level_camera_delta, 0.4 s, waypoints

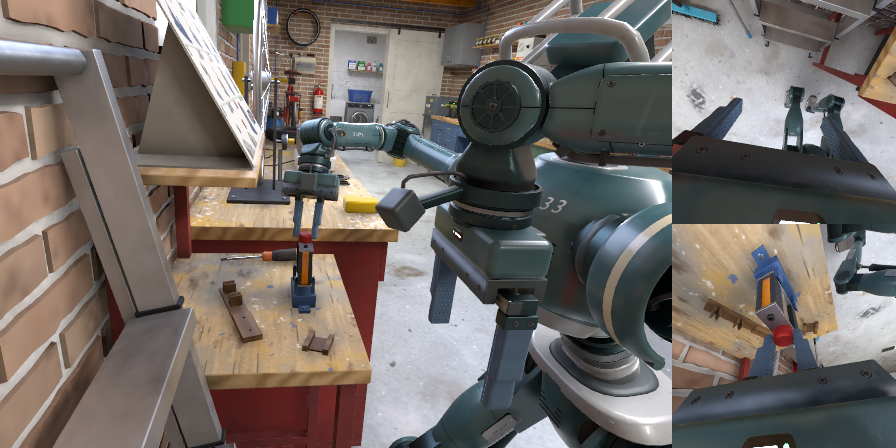R -43 294 817, -6 90 -42, 99 0 -13, 26. L 130 217 327, 0 100 0, -13 0 99, 110. Base. Camera 444, 2 32 95, 100 -6 0

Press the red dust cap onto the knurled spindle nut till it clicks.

R499513498501500499475 L500500500 B500500500
